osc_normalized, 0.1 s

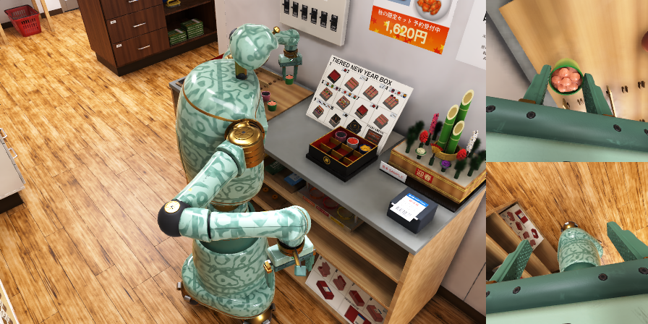R 165 -547 159, 1 0 -100, -94 -34 -1, 110. L 367 672 85, 0 0 -100, -100 -8 0, 46. Base. Camera 26 -1187 1112, 3 76 -65, 100 -7 -4

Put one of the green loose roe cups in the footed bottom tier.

[0.000, 0.000, 0.000, 0.000, 0.000, 0.000, -1.00, -0.014, -0.142, 0.016, 0.000, 0.000, 0.000, 0.25, 0.000, 0.000, 0.000]
